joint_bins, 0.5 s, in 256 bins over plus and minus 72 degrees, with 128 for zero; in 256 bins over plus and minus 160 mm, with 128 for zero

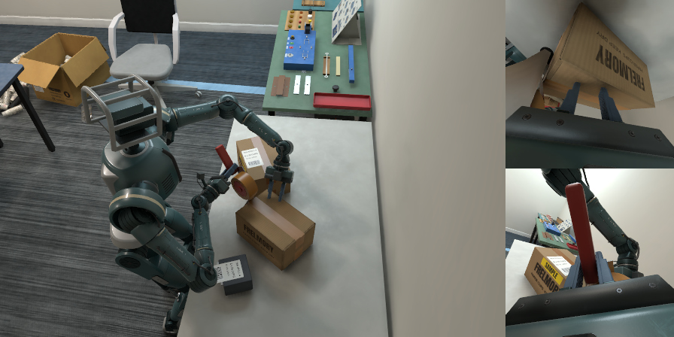R joints 43 26 -88 127 -50 -45 -135, 355 109 263, 62 76 16, 50 -55 66, 23. L joints 90 22 -108 65 -39 64 95, 522 21 161, -24 -61 -76, 93 -36 0, 36. Torso joints 392. Base. Camera 445 -1048 1496, 0 68 -73, 100 -3 -4

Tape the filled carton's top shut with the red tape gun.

128 122 128 129 132 122 124 0 133 130 129 132 129 130 131 83 128 128 128 128
